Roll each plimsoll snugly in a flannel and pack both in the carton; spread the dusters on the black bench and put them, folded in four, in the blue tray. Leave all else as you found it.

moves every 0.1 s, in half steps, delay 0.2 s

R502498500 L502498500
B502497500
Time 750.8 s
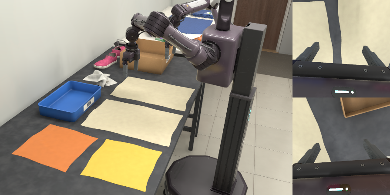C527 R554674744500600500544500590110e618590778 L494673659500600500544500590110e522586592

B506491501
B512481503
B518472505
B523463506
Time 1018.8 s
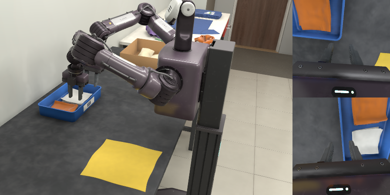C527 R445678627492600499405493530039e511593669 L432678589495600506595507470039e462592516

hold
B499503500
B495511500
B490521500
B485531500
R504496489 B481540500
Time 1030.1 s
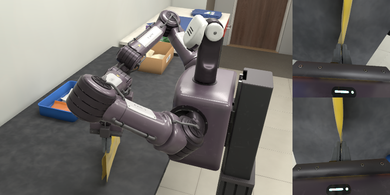C527 R483678545498600500400498508003e534586598 L478678490498600500600502493003e479588418

R434498496501484504500e466508472 L469498496498484502500e507484507
R436498498499486504500e464512474 L467498496501486504500e505488507
R438498498499486504500 L467498496501486504500
R438500496501488504500 L467500496498486502500
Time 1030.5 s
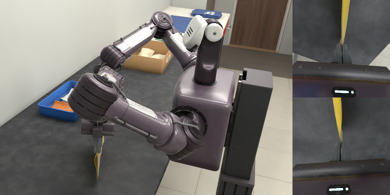C527 R467678544496600500400496495003e526586591 L471678488496600500600504505003e480586418

R438500494501488504500 L465500497498486502500
R438500494499486504500 L463500497499488504500
R438500494499486504500 L463500499501486504500
R440500495500486502500 L463500499500486502500
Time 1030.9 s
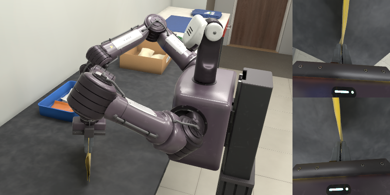C527 R453678543494600499401494485003e519588584 L462678488494600499599506516002e480586419

R438500494500488502500 L461500499498486502500
R440500493499488504500 L461502499498488502500
R454500495499490504500 L469502500500490502500e497500515
R471502497501492504500 L482502501500492502500
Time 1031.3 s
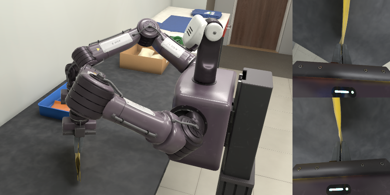C527 R439679542493600498403493475003e512591575 L453678488493600498596508526002e479587420

R496508503 L501506504499496504500
R516516507499500504500 L517514505499500504500
R529524511497500507500e513502538 L530522508499500506500
R535530514497500507500 L537530511497500507500
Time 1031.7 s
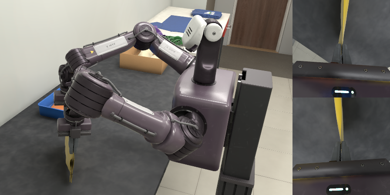C527 R433680541491600498405491470003e509593570 L450680488491600497595510530002e478587422

R541530514498500509500 L543532512496500509500
R546530516496500509500 L545530514498500509500
R548530515496500509500 L548530515498500509500
R548530515498500511500 L547530513496500511500
